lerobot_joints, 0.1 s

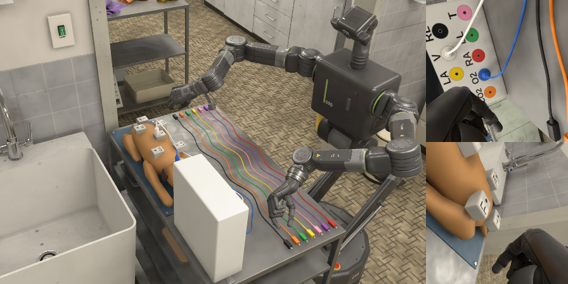R joints 92 62 -88 101 -144 88 -135, 551 -451 111, -6 -54 -84, 96 -26 10, 10, tips 15 29 124, 15 65 126, 6 44 74, -10 40 66, -22 39 60. L joints 106 39 -118 105 27 -75 30, 603 268 86, 39 78 -48, -85 50 12, 9, tips 15 -29 124, 16 -64 125, 6 -43 74, -10 -40 66, -22 -39 60. Torso joints 242. Base. Camera 1389 915 1141, -48 -64 -60, -81 58 4
{"right_j1.pos": 92.4, "right_j2.pos": 61.8, "right_j3.pos": -87.7, "right_j4.pos": 100.6, "right_j5.pos": -144.0, "right_j6.pos": 87.6, "right_j7.pos": -134.6, "right_grip.pos": 10, "right_thumb_x.pos": 14.9, "right_thumb_y.pos": 29.4, "right_thumb_z.pos": 123.9, "right_index_x.pos": 14.9, "right_index_y.pos": 65.2, "right_index_z.pos": 125.6, "right_middle_x.pos": 6.3, "right_middle_y.pos": 43.6, "right_middle_z.pos": 74.4, "right_ring_x.pos": -9.9, "right_ring_y.pos": 40.3, "right_ring_z.pos": 66.2, "right_little_x.pos": -21.6, "right_little_y.pos": 39.4, "right_little_z.pos": 59.8, "left_j1.pos": 106.3, "left_j2.pos": 39.0, "left_j3.pos": -118.0, "left_j4.pos": 105.2, "left_j5.pos": 27.4, "left_j6.pos": -75.4, "left_j7.pos": 30.3, "left_grip.pos": 10, "left_thumb_x.pos": 14.9, "left_thumb_y.pos": -29.3, "left_thumb_z.pos": 124.1, "left_index_x.pos": 15.5, "left_index_y.pos": -63.9, "left_index_z.pos": 125.3, "left_middle_x.pos": 6.4, "left_middle_y.pos": -43.4, "left_middle_z.pos": 74.3, "left_ring_x.pos": -9.8, "left_ring_y.pos": -40.3, "left_ring_z.pos": 66.1, "left_little_x.pos": -21.5, "left_little_y.pos": -39.1, "left_little_z.pos": 59.5, "t1.pos": 241.9, "forward.pos": 0.0, "left.pos": 0.0, "turn_left.pos": 0.0}

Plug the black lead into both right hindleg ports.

{"right_j1.pos": 90.6, "right_j2.pos": 66.8, "right_j3.pos": -91.4, "right_j4.pos": 103.0, "right_j5.pos": -149.8, "right_j6.pos": 85.3, "right_j7.pos": -140.3, "right_grip.pos": 10, "right_thumb_x.pos": 15.0, "right_thumb_y.pos": 29.2, "right_thumb_z.pos": 123.9, "right_index_x.pos": 15.4, "right_index_y.pos": 65.2, "right_index_z.pos": 124.9, "right_middle_x.pos": 6.2, "right_middle_y.pos": 43.6, "right_middle_z.pos": 73.9, "right_ring_x.pos": -9.8, "right_ring_y.pos": 40.2, "right_ring_z.pos": 65.8, "right_little_x.pos": -21.5, "right_little_y.pos": 39.6, "right_little_z.pos": 59.5, "left_j1.pos": 102.9, "left_j2.pos": 37.5, "left_j3.pos": -116.7, "left_j4.pos": 103.0, "left_j5.pos": 27.5, "left_j6.pos": -82.6, "left_j7.pos": 37.2, "left_grip.pos": 10, "left_thumb_x.pos": 15.0, "left_thumb_y.pos": -29.1, "left_thumb_z.pos": 124.2, "left_index_x.pos": 15.4, "left_index_y.pos": -64.4, "left_index_z.pos": 125.3, "left_middle_x.pos": 6.3, "left_middle_y.pos": -43.1, "left_middle_z.pos": 74.1, "left_ring_x.pos": -9.8, "left_ring_y.pos": -40.3, "left_ring_z.pos": 65.8, "left_little_x.pos": -21.2, "left_little_y.pos": -38.9, "left_little_z.pos": 58.8, "t1.pos": 241.9, "forward.pos": 0.0, "left.pos": 0.0, "turn_left.pos": 0.0}
